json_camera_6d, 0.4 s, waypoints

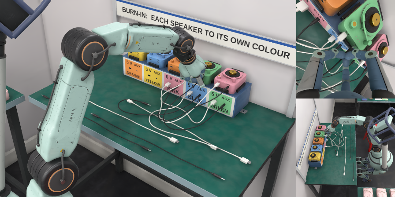R 193 -65 1398, 35 50 79, 92 -5 -38, 0, tips 0 -9 133, 5 3 131, -8 5 133. Base. Camera 828, 1 -84 -54
{"arm": {"position": [0.193, -0.065, 1.398], "rotation": [0.147, -0.865, 0.480, 0.924, -0.054, -0.380], "gripper": 0.000, "thumb": [0.000, -0.009, 0.133], "index": [0.005, 0.003, 0.131], "middle": [-0.008, 0.005, 0.133]}, "base": [0.000, 0.000, 0.000]}

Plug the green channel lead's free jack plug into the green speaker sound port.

{"arm": {"position": [0.196, -0.067, 1.401], "rotation": [0.147, -0.865, 0.480, 0.924, -0.054, -0.380], "gripper": 0.000, "thumb": [0.000, 0.002, 0.126], "index": [-0.005, -0.003, 0.123], "middle": [0.005, -0.004, 0.122]}, "base": [0.000, 0.000, 0.000]}
